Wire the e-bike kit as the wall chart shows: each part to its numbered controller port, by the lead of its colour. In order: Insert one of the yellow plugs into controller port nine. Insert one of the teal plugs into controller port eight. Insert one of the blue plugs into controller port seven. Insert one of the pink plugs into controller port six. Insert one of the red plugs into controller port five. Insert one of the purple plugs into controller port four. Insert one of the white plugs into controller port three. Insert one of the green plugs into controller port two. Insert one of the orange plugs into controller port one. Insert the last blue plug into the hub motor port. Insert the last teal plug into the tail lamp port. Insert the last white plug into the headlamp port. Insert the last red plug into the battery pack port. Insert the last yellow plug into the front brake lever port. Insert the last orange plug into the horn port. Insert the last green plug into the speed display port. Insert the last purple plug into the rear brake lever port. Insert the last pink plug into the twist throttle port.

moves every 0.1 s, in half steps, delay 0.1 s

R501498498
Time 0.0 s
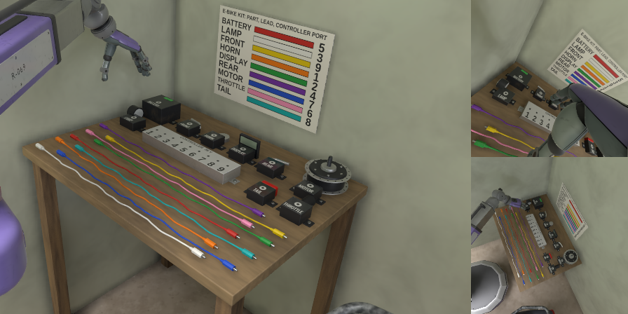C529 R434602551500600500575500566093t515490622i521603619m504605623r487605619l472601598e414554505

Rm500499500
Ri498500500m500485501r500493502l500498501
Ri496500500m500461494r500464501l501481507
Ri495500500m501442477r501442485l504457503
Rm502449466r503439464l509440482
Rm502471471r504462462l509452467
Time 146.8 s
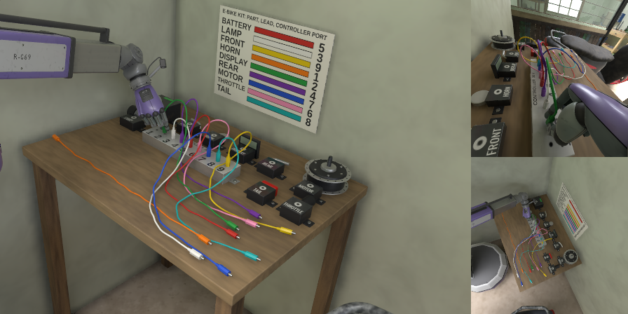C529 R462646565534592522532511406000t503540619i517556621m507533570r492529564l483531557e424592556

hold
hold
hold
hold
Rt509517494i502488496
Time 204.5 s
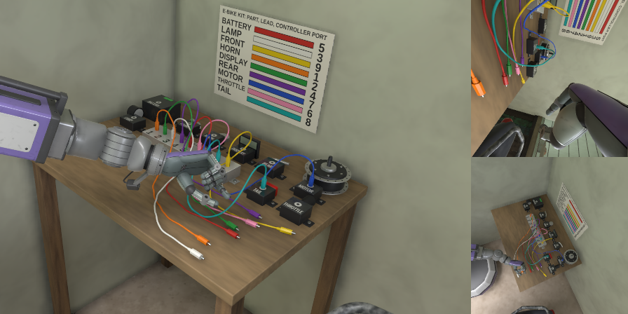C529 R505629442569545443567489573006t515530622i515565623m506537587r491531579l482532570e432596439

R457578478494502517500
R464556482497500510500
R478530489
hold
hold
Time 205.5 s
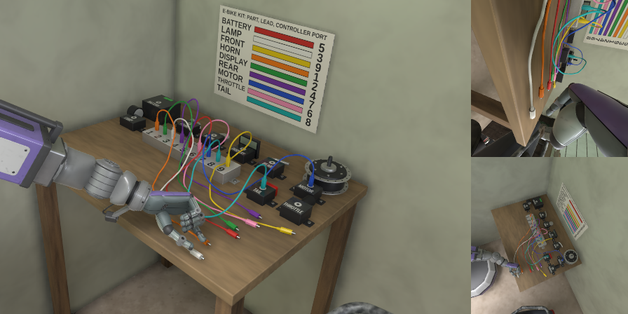C529 R495652438563550441568502574006t515530622i515565623m506537587r491531579l482532570e427610437

R500528500
R500516500
R499508497
hold
hold
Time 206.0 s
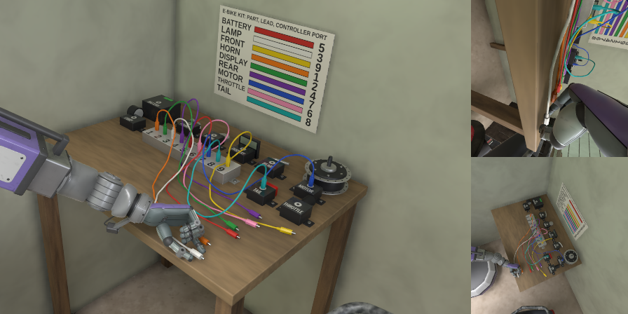C529 R495659438563550440568502573006t514530622i515565623m506537587r491531579l482532570e427616437

hold
Rt501502500i501496499
Rt501504500i501495499
Ri501497499
Rt501504500i500501500
Rt501504500
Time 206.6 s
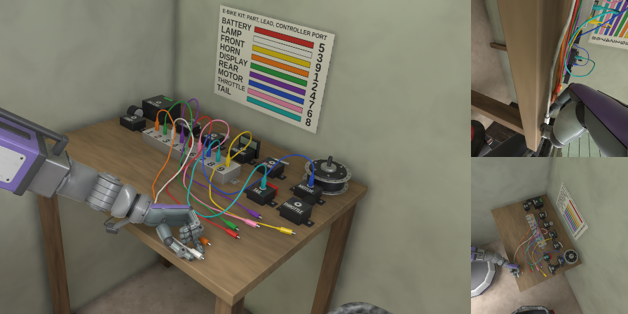C529 R495659438563550440568502573002t514533622i516564622m506537587r491531579l482532570e427616437

Ri500502501
Rt501504500i500507501
Rt501504500
Rt501504500
Rt501504500
Rt501505500i500502500
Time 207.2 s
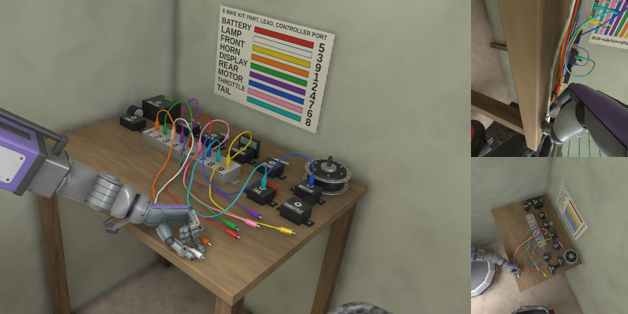C529 R495659438563550440568502573000t514538622i515569623m506537587r491531579l482532570e427616437

hold
Rt501505500
Rt502509496i501489499m500499498r500500498l500501500
Rt503517491i503480496m500498496r500499496l501500497
Rt504524487i504473493l501499496
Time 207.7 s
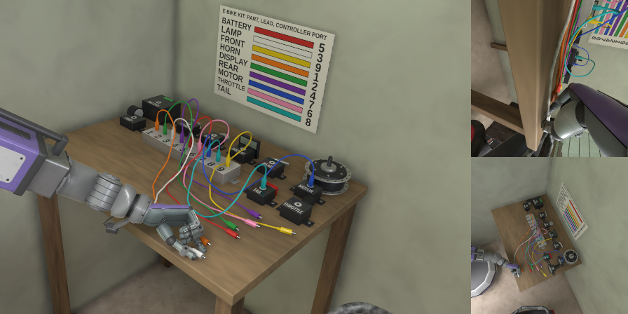C529 R495659438563550440568502573000t514540623i515568623m506537587r491531578l482532570e427616437

Ri504477493m500498496r500499496l501499496
Rt503521489m501498496r500499496l501499496
Rr500499496l501499496
R500502500m500498496r500499496l501500496
Rt503521490m500498496r500499496l501500496
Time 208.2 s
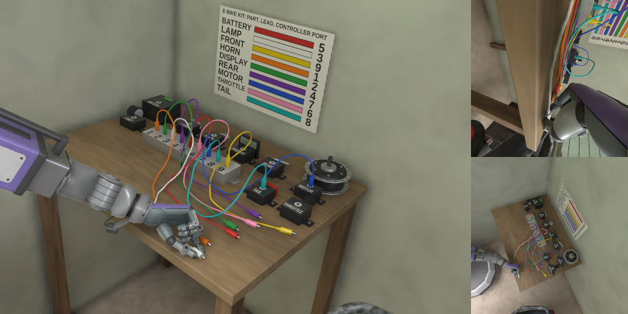C529 R495659438563550440568502573000t515542621i516564623m506537585r491530573l483531563e427616437

R500500500t504524487i504474491m500498496r500499496
R499484502t504526486i504471490m500498496r500499496l500500497
R500462506503500503500t504524488i504475492m500498496r500500496
R504442520518508508500t502516493i502484496m500499496r500500496l500500498
R508430534535514515500t502512495i502488497m501499496r500500496
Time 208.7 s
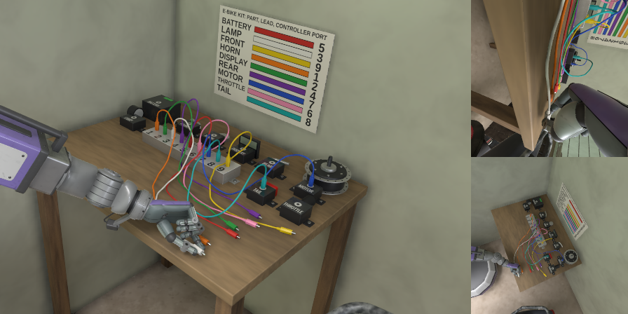C529 R495656438562551440568502573000t515542621i515564622m506536582r491528567l484531558e427613438

R509428549548518522500m501499496
R508432559553520523500m500499496r500500497
R504438564555520524500m500499496
R498446566555520526500t502514494i502486497m500499496l500500501
R491452567555520526500t502517492i503483495m500499496r500501498
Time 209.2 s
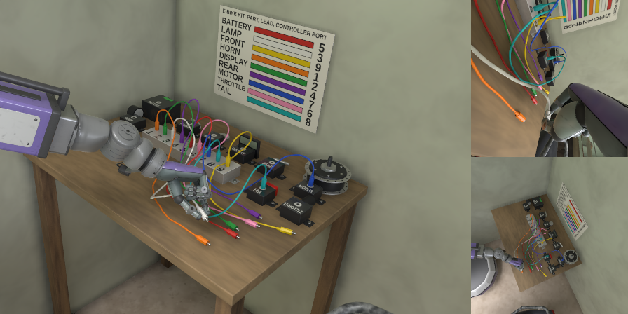C529 R496640451543580458580489559000t515542621i516564622m507535577r492528565l483531556e433592443

R487458565553522525500t502519491i503479494m500499496
R484462564555522524500t503522489i503476493
R481464565555522524500t504525487i504474491m500499497
R477468564555520524500t505527485i505470489
R475472565555520526500i505471489
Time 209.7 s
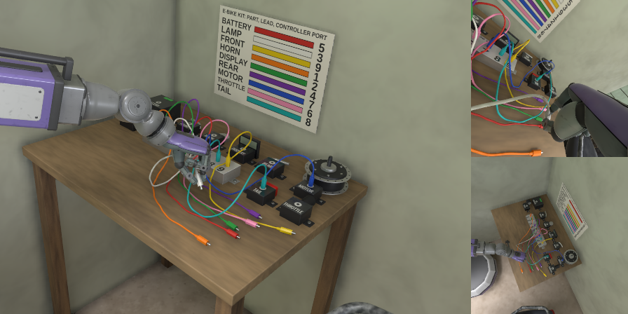C529 R492630470518598494592485537000t514542621i515563622m507534571r492529564l483531556e437579447

R475476565555522526500m500499499
R475478565553522525500
R470482566555522526500
R465484569551520523500
R449482587535514515500
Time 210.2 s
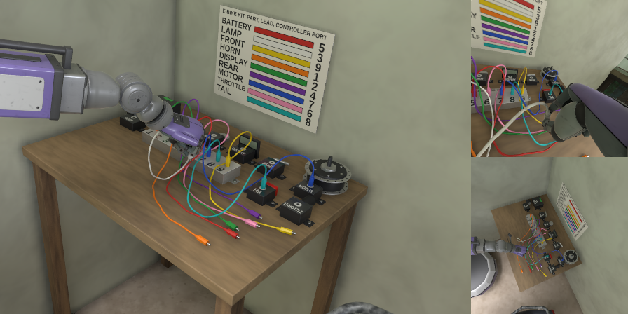C529 R484624488500593538599495514000t513542621i518563623m507533570r492529564l483531556e436575450

R431480604t508528484
R416478612504500501500
R412480610
R418484612
R425490617
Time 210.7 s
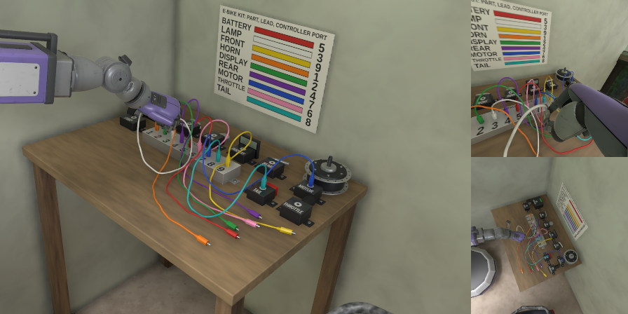C529 R467619514496586552600500508000t513542621i518563623m507533570r492529564l483531556e423573466

R433496623t509527485
R438500627
R444506629
R446512630
R446520628
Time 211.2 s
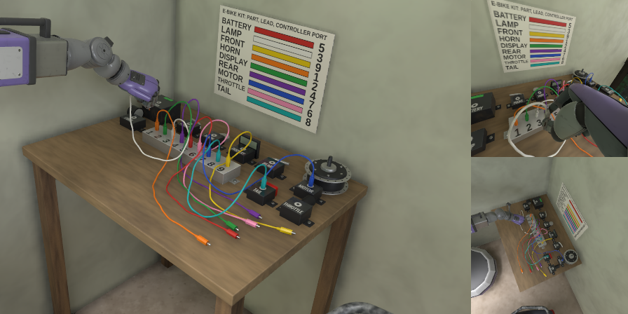C529 R450618546496586551600500508000t514542621i518563623m507533570r492529564l483531556e411573494

R448530624
R449544618
R454558609
R464568585
R475570557
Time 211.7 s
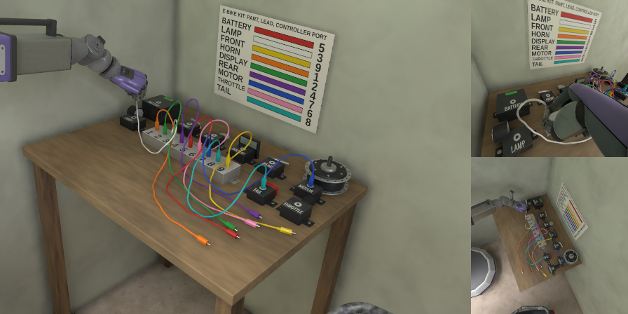C529 R436628578496586551600500508000t515542621i518563623m507533570r492529564l483531556e401582524

R486562529
R494548511
R499526502
Rt506521490i501480494
Rt505512495i499489497m500500499r500500498
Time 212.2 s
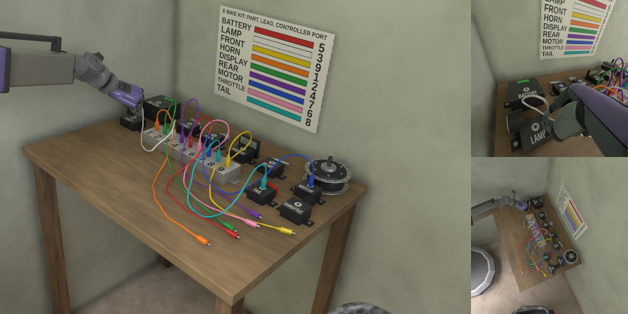C529 R433642586496585552600500508000t516542621i518563623m507533570r492529564l483531556e399595532

hold
Rt501511495
Rr500500499
R499498497
hold
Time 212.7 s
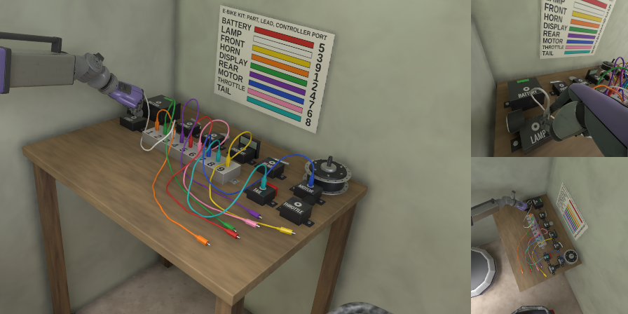C529 R433642586496585552600500508000t519541621i515564622m507533570r492529564l483531556e399595532

R498498499t499511496
R494502511499500497500
R491508522500500494500
R490510526
R491510520t498511495
